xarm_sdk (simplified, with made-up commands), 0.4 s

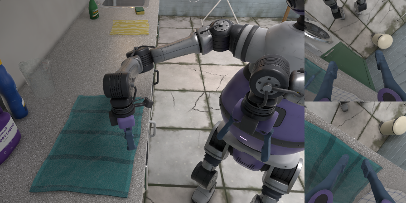R 542 -314 990, 1 13 -99, 62 77 11, 36. L 445 -6 1105, 0 0 -100, 0 100 0, 100. Camera 883 36 1569, -61 -46 -65, -60 80 0
right.set_servo_cartesian([542.0, -314.2, 990.3, 173.6, -4.1, 141.6])
right.set_gripper_position(309)
left.set_servo_cartesian([445.1, -5.8, 1104.7, 180.0, 0.0, 180.0])
left.set_gripper_position(850)

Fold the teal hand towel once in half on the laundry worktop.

right.set_servo_cartesian([620.1, -261.0, 986.9, 177.2, -1.3, 157.4])
left.set_servo_cartesian([445.1, -5.8, 1104.9, 180.0, 0.0, 180.0])
